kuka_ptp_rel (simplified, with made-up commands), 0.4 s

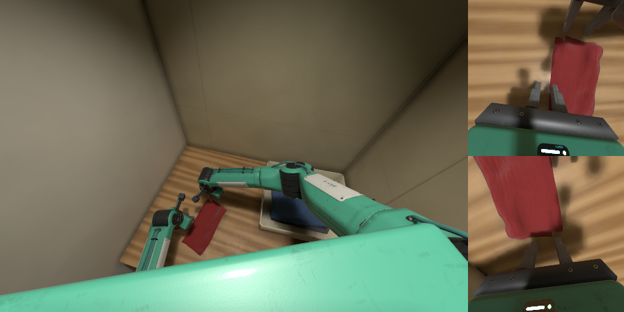R joints 50 3 -95 58 55 -67 -76, 538 32 46, 1 -4 -100, 62 78 -3, 38. L joints -10 5 -11 98 14 -65 -29, 453 158 53, 33 -25 -91, -61 -79 0, 22. Torso joints 921. Base. Head -9 52. Camera 129 -10 905, 61 -9 -79, -15 -99 0

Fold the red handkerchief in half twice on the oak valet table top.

R: PTP_REL {A1 -0.57, A2 -0.52, A3 -0.10, A4 -1.50, A5 -0.13, A6 0.84, A7 -0.60}
L: PTP_REL {A1 3.55, A2 -2.49, A3 -0.30, A4 -6.30, A5 1.10, A6 6.09, A7 -1.97}
L: GRIP(13.8)
